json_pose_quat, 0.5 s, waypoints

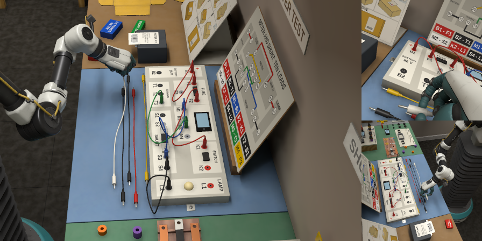R 425 -482 90, 27 -2 -96, 17 -98 7, 0, tips 18 35 106, 20 56 108, 7 45 63, -10 43 56, -22 41 51. Base. Camera -842 -873 1131, 71 10 -69, 17 -98 3
{"arm": {"position": [0.425, -0.482, 0.090], "rotation": [0.024, 0.987, 0.087, 0.135], "gripper": 0.000, "thumb": [0.018, 0.035, 0.106], "index": [0.020, 0.056, 0.108], "middle": [0.007, 0.045, 0.063], "ring": [-0.010, 0.043, 0.056], "little": [-0.022, 0.041, 0.051]}, "base": [0.000, 0.000, 0.000]}

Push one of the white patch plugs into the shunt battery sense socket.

{"arm": {"position": [0.346, -0.564, 0.138], "rotation": [0.053, 0.995, 0.072, -0.040], "gripper": 0.001, "thumb": [0.019, 0.048, 0.099], "index": [0.021, 0.045, 0.101], "ring": [-0.011, 0.043, 0.057], "little": [-0.021, 0.041, 0.052]}}
